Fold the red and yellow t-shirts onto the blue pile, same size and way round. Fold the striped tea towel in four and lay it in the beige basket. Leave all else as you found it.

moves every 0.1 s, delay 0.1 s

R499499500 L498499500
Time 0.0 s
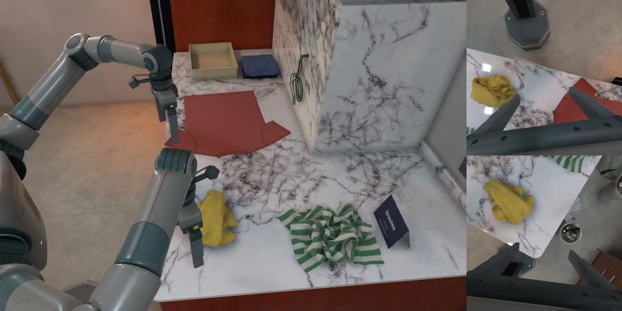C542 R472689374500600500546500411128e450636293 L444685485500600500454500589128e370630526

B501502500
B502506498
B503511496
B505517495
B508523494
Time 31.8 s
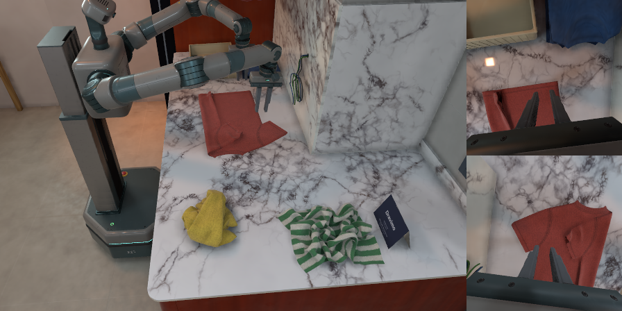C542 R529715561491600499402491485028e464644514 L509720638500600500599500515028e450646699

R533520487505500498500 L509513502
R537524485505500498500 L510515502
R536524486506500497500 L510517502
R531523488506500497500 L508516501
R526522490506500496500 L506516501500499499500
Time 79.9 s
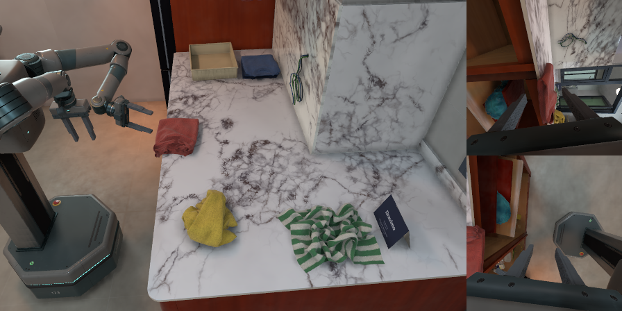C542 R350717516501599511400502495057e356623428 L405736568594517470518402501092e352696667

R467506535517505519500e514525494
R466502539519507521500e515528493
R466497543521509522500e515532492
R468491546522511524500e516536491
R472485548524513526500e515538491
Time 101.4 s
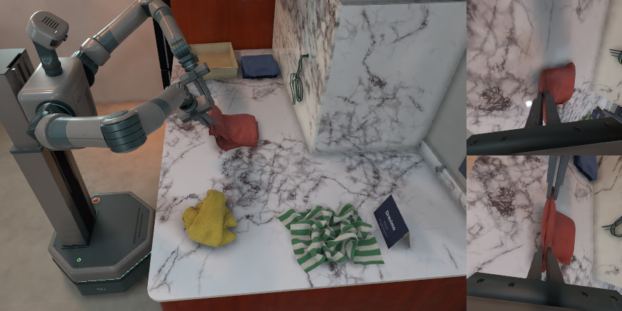C542 R475720537542581541587452507009e425644430 L471720577548581467587452507007e399635668

R465526497500500495500 L465526497500500496500
R464524497500500495500 L464525497500501496500
R463522498500500495500 L463522497500501494500
R463519498501500494500 L463519497500500493500
R467515498501499494500 L468514497500500494500
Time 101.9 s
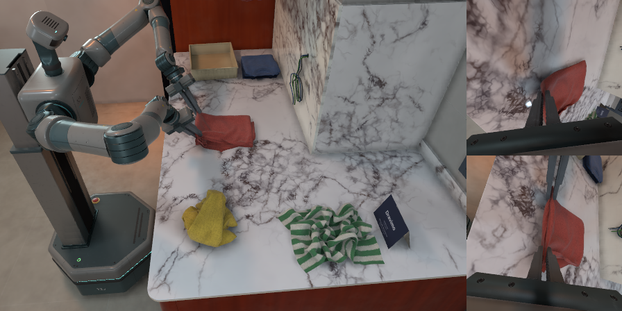C542 R460730536548577541583445507009e427652428 L456730576554577467583445507007e400645674

R474510498 L474510498500500495500
R484505499500500497500 L484505498
R492502500
hold
hold
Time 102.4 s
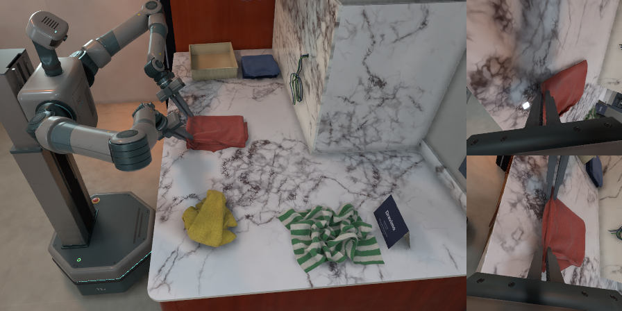C542 R453733536551575542581441506009e429657428 L450733575557575467581441507007e401650675

hold
R496496498500500502527 L496497501500500502529
R492493497500500504500 L492493502500500504500e494485499
R490487496499500508500 L490487503500500508500
R490483495499500511500 L489482504500500510500
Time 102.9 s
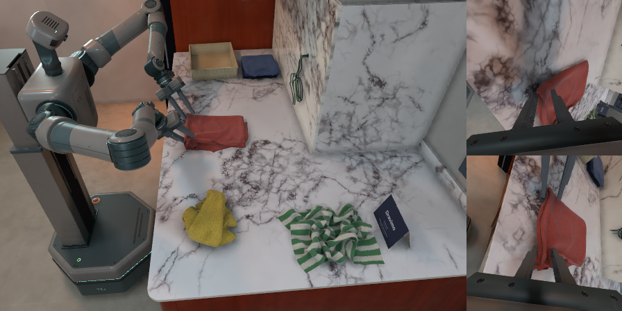C542 R451732535548577541583445507036e427654427 L448732576554577467583445507036e399646675

R494478493497501513500e485465498 L493478505501499513500
R499475492495502514500 L498476506503498515500
R507471492491503515500 L506472508507497516500
R514469491488504516500 L513469509510496517500
R520469492486504516500 L518468509511495518500
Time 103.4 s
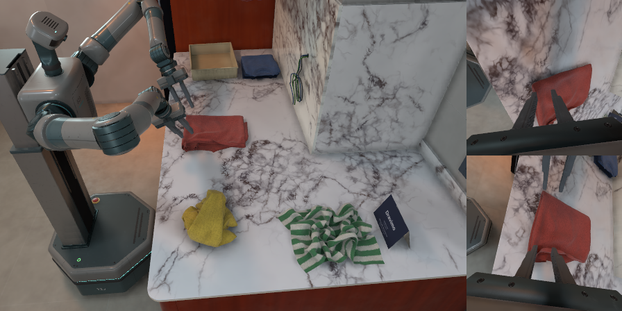C542 R452721531532589532593464508036e422638429 L449721579537589474593463507036e393629669

R522471493486505516500 L521470508511495518500
R521475495489509515500 L520475506510497516500
R520478496492514512500 L519479504508498513500
R520482496494518510500 L519482503507499510500
R520483497495520509500e507489527 L520483503506499508500
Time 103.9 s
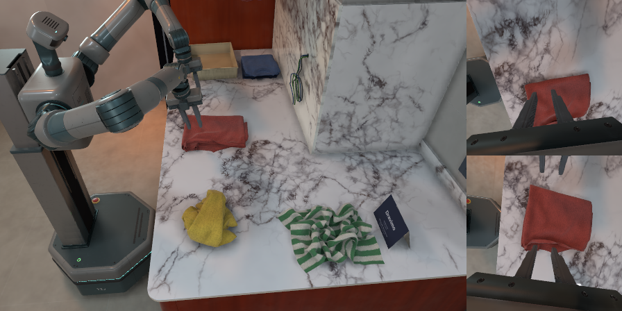C542 R462711529515598514599485497036e424630440 L458711582517598488598484508036e399623657

R520485498495520509500 L520485503506499507500
R521487498495521508500 L521487503506499508500
R522489499495520508500 L522489503506499508500e519502471
R522491499495520508500 L522491502506499508500e520503470
R518494500496517507500 L518494502505500506500e517504474
